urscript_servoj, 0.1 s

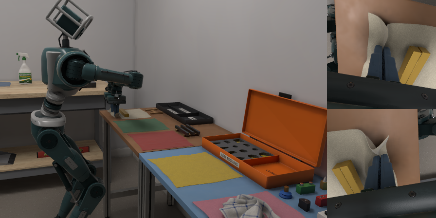R joints 79 1 -100 98 78 -81 9, 332 80 19, -1 1 -100, -100 2 1, 2. L joints 70 58 -91 126 70 -82 -22, 343 211 17, 1 0 -100, 100 -3 1, 2. Torso joints 364. Base. Camera -181 -1872 526, 38 90 -23, 92 -39 3
servoj([1.3842, 0.0259, -1.7512, 1.7031, 1.3631, -1.4068, 0.1586]) # right
rq_move(251) # right
servoj([1.2135, 1.0107, -1.5881, 2.1969, 1.2204, -1.4257, -0.3844]) # left
rq_move(251) # left
set_torso([0.364])
set_base([0.000, 0.000, 0.0000])

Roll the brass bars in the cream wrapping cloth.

servoj([1.4034, 0.0314, -1.7185, 1.6916, 1.4024, -1.4288, 0.1306]) # right
servoj([1.2385, 1.0087, -1.5642, 2.1841, 1.2764, -1.4499, -0.4064]) # left
rq_move(255) # left
